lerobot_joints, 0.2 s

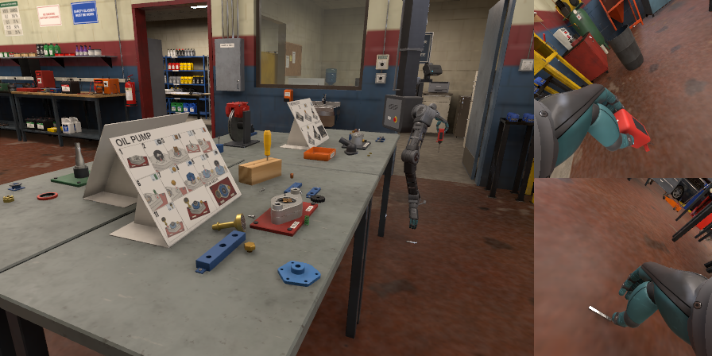R joints -28 17 -26 57 -20 -51 161, 3 -356 143, 5 11 -99, -40 -91 -12, 36, tips 15 21 125, 21 72 126, 4 72 125, -12 73 122. L joints 40 59 -35 124 59 -77 24, 500 221 768, 0 0 -100, -91 42 0, 36, tips 15 -21 124, 22 -71 125, 4 -72 125, -12 -65 122. Torso joints 99. Base. Camera -1407 -2591 1237, 12 95 -29, 99 -12 1
{"right_j1.pos": -28.1, "right_j2.pos": 17.1, "right_j3.pos": -26.3, "right_j4.pos": 57.0, "right_j5.pos": -20.2, "right_j6.pos": -51.2, "right_j7.pos": 160.8, "right_grip.pos": 37, "right_thumb_x.pos": 15.0, "right_thumb_y.pos": 21.5, "right_thumb_z.pos": 124.7, "right_index_x.pos": 21.0, "right_index_y.pos": 72.0, "right_index_z.pos": 125.6, "right_middle_x.pos": 4.1, "right_middle_y.pos": 72.2, "right_middle_z.pos": 125.4, "right_ring_x.pos": -12.4, "right_ring_y.pos": 72.8, "right_ring_z.pos": 121.7, "left_j1.pos": 40.1, "left_j2.pos": 58.7, "left_j3.pos": -35.0, "left_j4.pos": 123.8, "left_j5.pos": 59.3, "left_j6.pos": -76.6, "left_j7.pos": 24.4, "left_grip.pos": 37, "left_thumb_x.pos": 15.0, "left_thumb_y.pos": -20.9, "left_thumb_z.pos": 124.4, "left_index_x.pos": 21.6, "left_index_y.pos": -71.1, "left_index_z.pos": 125.1, "left_middle_x.pos": 3.7, "left_middle_y.pos": -71.9, "left_middle_z.pos": 125.4, "left_ring_x.pos": -12.2, "left_ring_y.pos": -65.3, "left_ring_z.pos": 121.7, "t1.pos": 98.9, "forward.pos": 0.0, "left.pos": 0.0, "turn_left.pos": 0.0}

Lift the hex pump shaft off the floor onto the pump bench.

{"right_j1.pos": -28.8, "right_j2.pos": 17.3, "right_j3.pos": -26.1, "right_j4.pos": 58.5, "right_j5.pos": -20.1, "right_j6.pos": -51.9, "right_j7.pos": 160.5, "right_grip.pos": 37, "right_thumb_x.pos": 15.1, "right_thumb_y.pos": 21.9, "right_thumb_z.pos": 124.0, "right_index_x.pos": 20.9, "right_index_y.pos": 72.2, "right_index_z.pos": 125.6, "right_middle_x.pos": 4.0, "right_middle_y.pos": 72.2, "right_middle_z.pos": 125.4, "right_ring_x.pos": -12.5, "right_ring_y.pos": 73.0, "right_ring_z.pos": 121.7, "left_j1.pos": 40.6, "left_j2.pos": 58.6, "left_j3.pos": -34.8, "left_j4.pos": 123.9, "left_j5.pos": 59.7, "left_j6.pos": -77.2, "left_j7.pos": 24.4, "left_grip.pos": 22, "left_thumb_x.pos": 18.0, "left_thumb_y.pos": -60.8, "left_thumb_z.pos": 109.5, "left_index_x.pos": 20.4, "left_index_y.pos": -46.7, "left_index_z.pos": 116.6, "left_middle_x.pos": 4.2, "left_middle_y.pos": -58.1, "left_middle_z.pos": 120.1, "left_ring_x.pos": -11.5, "left_ring_y.pos": -62.6, "left_ring_z.pos": 120.9, "t1.pos": 73.5, "forward.pos": -0.1, "left.pos": -0.2, "turn_left.pos": 0.0}
